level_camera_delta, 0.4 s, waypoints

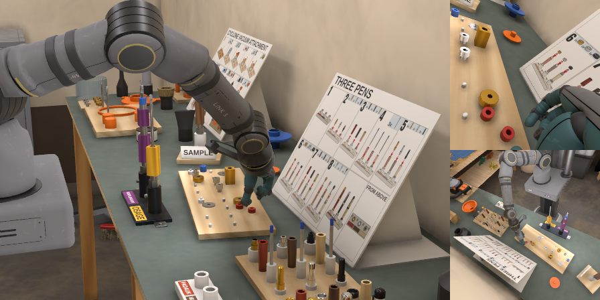R 54 519 1417, -20 97 14, 57 0 82, 16, tips 14 19 90, 14 60 92, 5 36 62. Base. Camera 1339, 0 28 96, 100 1 0

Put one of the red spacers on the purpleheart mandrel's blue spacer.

R497523517500500500499t500500500i500500500m500500500
